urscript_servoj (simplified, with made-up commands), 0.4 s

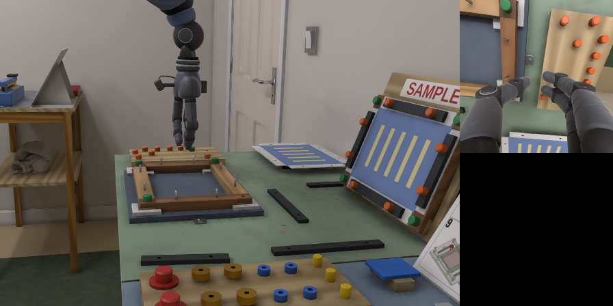R joints 109 1 -112 83 -71 22 66, 787 165 80, -1 0 -100, -27 96 0, 20, tips 0 -22 177, 15 21 178, -15 21 178. Torso joints 625. Base. Camera 868 -1082 339, 3 97 -23, 100 -2 3
servoj([1.8986, 0.0215, -1.9570, 1.4424, -1.2423, 0.3797, 1.1451])
rq_move(221)
set_thumb([0.000, -0.022, 0.177])
set_index([0.015, 0.021, 0.178])
set_middle([-0.015, 0.021, 0.178])
set_torso([0.625])
set_base([0.000, 0.000, 0.0000])

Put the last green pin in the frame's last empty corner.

servoj([1.8863, -0.1175, -1.9743, 1.2745, -1.2331, 0.4244, 1.4221])
rq_move(220)
set_torso([0.624])
set_base([0.000, 0.000, -0.0002])
